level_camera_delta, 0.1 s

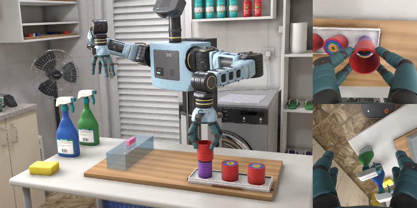R -269 246 1923, 0 100 0, 61 0 -79, 112, tips 19 -66 131, 19 66 131, -19 66 131, -19 -66 131. L 151 434 1329, 0 100 0, -93 0 37, 39, tips 19 27 130, 19 -28 131, -19 -30 131, -19 28 131. Base. Camera 1414, -1 21 98, 100 4 0

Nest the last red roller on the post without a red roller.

R500500500500500500500 L499505500500500500486t500491498i500516496m500517496r500484496
